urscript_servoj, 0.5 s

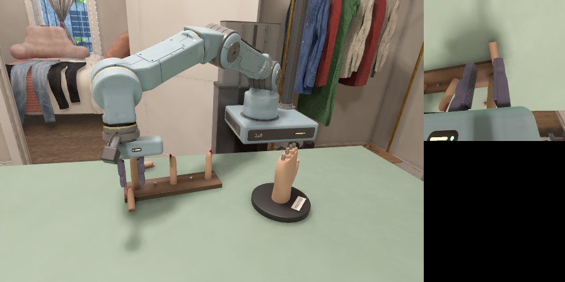R joints 41 67 -14 41 -1 80 96, 581 -507 881, 15 1 -99, 13 -99 0, 25. Torso joints 499. Camera 1066 -439 1178, -89 21 -40, 21 98 4
servoj([0.7240, 1.1739, -0.2527, 0.7229, -0.0175, 1.4021, 1.6703])
rq_move(167)
set_torso([0.499])

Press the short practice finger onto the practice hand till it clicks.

servoj([0.7258, 1.2649, -0.2543, 0.6774, 0.0065, 1.3421, 1.7017])
